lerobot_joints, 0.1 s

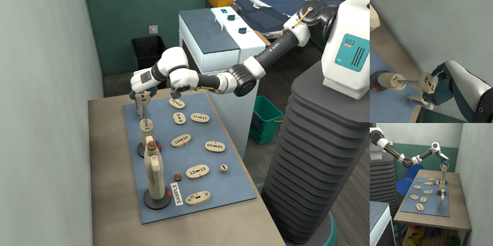R joints 44 19 75 -21 -90 3, 553 -500 301, -24 -43 -87, 88 -48 0, 31, tips 16 15 124, 15 77 126, 6 45 62, -10 43 56, -22 42 51. Torso joints 457. Base. Camera 1062 231 979, -52 -52 -68, -71 70 0
{"j1.pos": 43.5, "j2.pos": 19.4, "j3.pos": 75.5, "j4.pos": -20.9, "j5.pos": -89.7, "j6.pos": 3.2, "grip.pos": 32, "thumb_x.pos": 15.7, "thumb_y.pos": 15.3, "thumb_z.pos": 124.4, "index_x.pos": 15.3, "index_y.pos": 77.2, "index_z.pos": 125.6, "middle_x.pos": 6.3, "middle_y.pos": 44.8, "middle_z.pos": 62.4, "ring_x.pos": -10.1, "ring_y.pos": 43.0, "ring_z.pos": 55.9, "little_x.pos": -22.1, "little_y.pos": 42.1, "little_z.pos": 51.0, "t1.pos": 456.9, "forward.pos": 0.0, "left.pos": 0.0, "turn_left.pos": 0.0}

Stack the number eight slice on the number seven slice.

{"j1.pos": 42.9, "j2.pos": 19.3, "j3.pos": 75.4, "j4.pos": -20.9, "j5.pos": -89.1, "j6.pos": 3.7, "grip.pos": 16, "thumb_x.pos": 16.3, "thumb_y.pos": 30.6, "thumb_z.pos": 122.3, "index_x.pos": 16.3, "index_y.pos": 61.6, "index_z.pos": 122.6, "middle_x.pos": 6.3, "middle_y.pos": 44.8, "middle_z.pos": 62.4, "ring_x.pos": -10.4, "ring_y.pos": 42.4, "ring_z.pos": 56.0, "little_x.pos": -21.4, "little_y.pos": 41.3, "little_z.pos": 50.9, "t1.pos": 456.9, "forward.pos": 0.0, "left.pos": 0.0, "turn_left.pos": 0.0}
